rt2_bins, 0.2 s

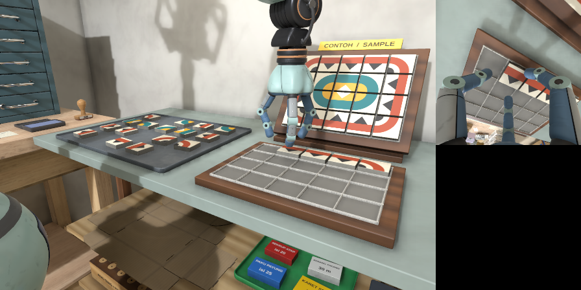R 491 -280 61, 1 0 -100, -3 -100 0, 64, tips 0 -40 146, 35 20 147, -35 20 147. Base. Camera -68 -480 229, 78 54 -31, 56 -83 -1

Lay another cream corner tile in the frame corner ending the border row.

0 122 154 134 128 128 131 139 128 128 128 128 128 128 128 128 128 128 128 128
